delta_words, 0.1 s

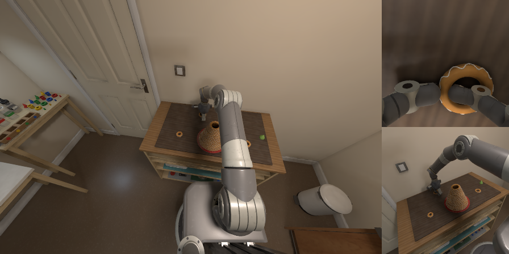R 107 856 771, 0 100 6, -1 -6 100, 8, tips 0 -18 157, 30 111 167, 0 13 160, -30 111 168. Base. Camera 872, 0 79 61, 100 0 0

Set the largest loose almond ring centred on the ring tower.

R up 5 tipaway 0 close 8t500502499i500498501m500496498r500497501 B500500500
